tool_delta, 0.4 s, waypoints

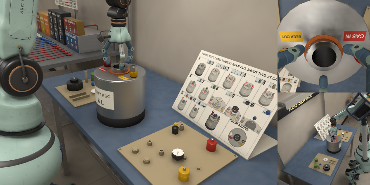R -78 317 940, -1 100 1, -26 -1 97, 79, tips 0 -47 146, 41 24 147, -41 23 146. Base. Camera 556, 0 43 90, 100 -1 0

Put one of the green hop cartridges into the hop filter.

R500500496500500500501t500500500i500500499m500500500
